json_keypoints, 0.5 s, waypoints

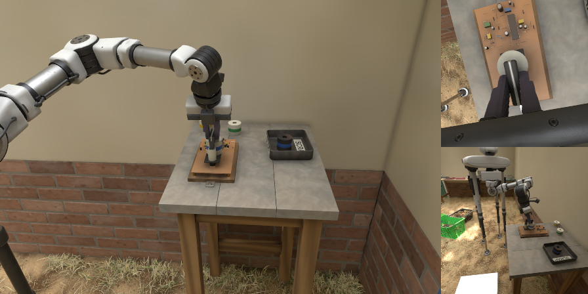R 760 98 114, 12 31 -94, 93 -36 1, 15. Camera 590 -670 496, 21 85 -47, 97 -26 -3
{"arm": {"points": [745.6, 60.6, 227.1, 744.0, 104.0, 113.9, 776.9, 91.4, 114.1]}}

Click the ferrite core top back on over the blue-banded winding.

{"arm": {"points": [745.5, 60.8, 208.2, 750.8, 101.6, 95.0, 769.9, 94.2, 95.1]}}
